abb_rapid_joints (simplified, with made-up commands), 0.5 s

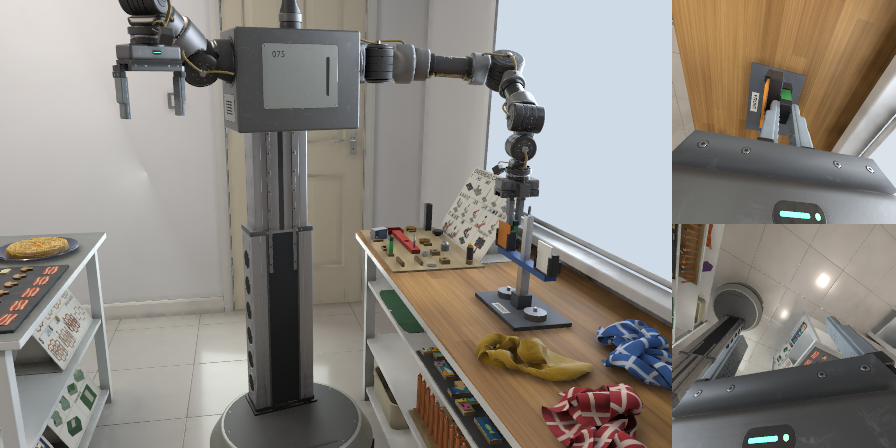R joints -28 138 27 110 -64 34 113, 460 -420 558, 0 0 -100, 48 -88 0, 110. L joints 88 71 -120 99 -59 -5 103, 396 536 229, -1 1 -100, 22 98 0, 13. Torso joints 932. Base. Camera 1603 -534 629, -89 38 -26, 40 92 0
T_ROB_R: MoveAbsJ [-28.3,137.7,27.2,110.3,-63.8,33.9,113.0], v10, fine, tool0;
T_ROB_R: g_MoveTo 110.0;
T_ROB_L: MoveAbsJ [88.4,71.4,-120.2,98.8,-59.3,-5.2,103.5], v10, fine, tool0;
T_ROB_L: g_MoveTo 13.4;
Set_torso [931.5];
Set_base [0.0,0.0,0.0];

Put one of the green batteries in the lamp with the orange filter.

T_ROB_L: MoveAbsJ [87.0,70.9,-120.3,98.0,-57.9,-5.4,103.2], v20, fine, tool0;
T_ROB_L: g_MoveTo 0.0;
Set_base [0.0,0.1,0.0];
